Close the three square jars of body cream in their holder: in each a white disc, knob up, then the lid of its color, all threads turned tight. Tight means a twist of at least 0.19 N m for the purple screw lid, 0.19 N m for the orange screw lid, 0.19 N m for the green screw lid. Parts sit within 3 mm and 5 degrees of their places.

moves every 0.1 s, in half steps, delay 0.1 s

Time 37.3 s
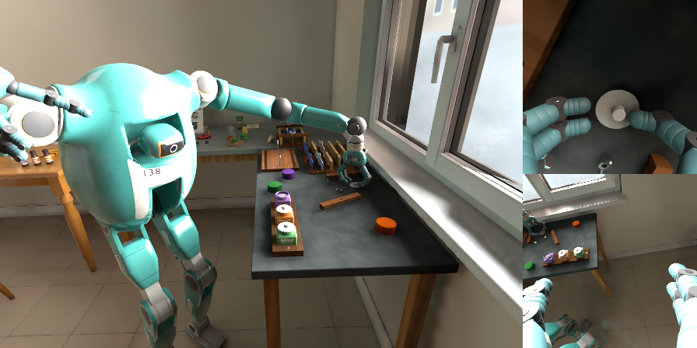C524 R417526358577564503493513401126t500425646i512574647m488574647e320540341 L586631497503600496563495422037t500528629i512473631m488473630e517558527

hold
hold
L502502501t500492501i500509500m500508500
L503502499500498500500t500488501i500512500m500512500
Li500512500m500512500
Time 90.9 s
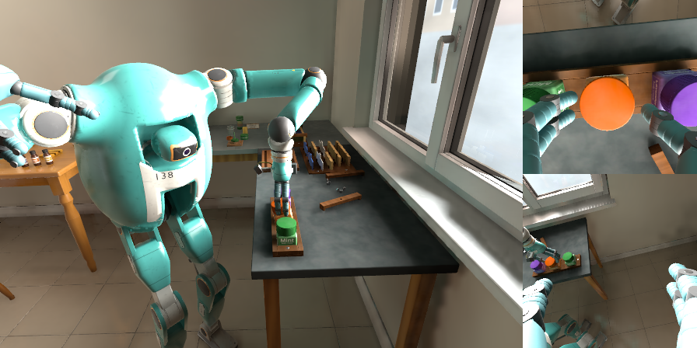C524 R422526352577564497485513402126t500425646i512574647m488574647e324540343 L512612436501600500516500599070t500544645i512457647m488455647e544530500

L498500499499478497500t500497501i500502500m500501500
L496502500498454495500t500492500i500506500m500505500
L494504499498430490500t500498500i500502500m500502500e502510486
L492502499495412487500t500502500i500499500
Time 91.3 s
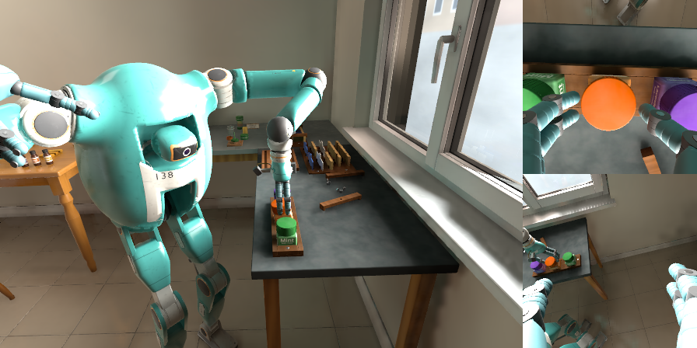C524 R422526352577564497485513402126t500425646i512574647m488574647e324540343 L512613437504600500491501600062t500539645i512461647m488459647e544531498

L489502500491402485500i500498500
L489504500489398486500
L492504499485398489500
L495502498484398493500
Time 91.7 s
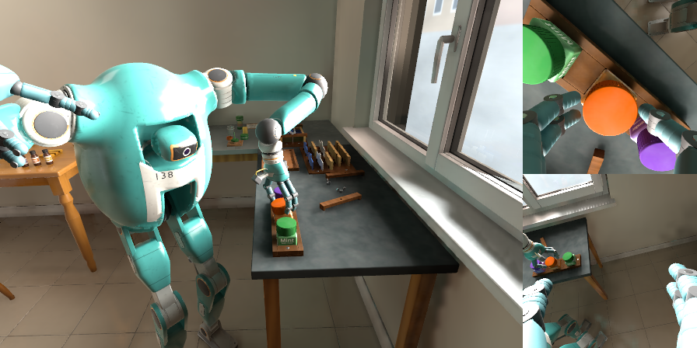C524 R422526352577564497485513402126t500425646i512574647m488574647e324540344 L510613436515599500428511568065t500542646i512460647m488459647e544538495

L498500499482398496500
L498500499483398499500e497518501
L501502498482400501500
L501502498482400501500
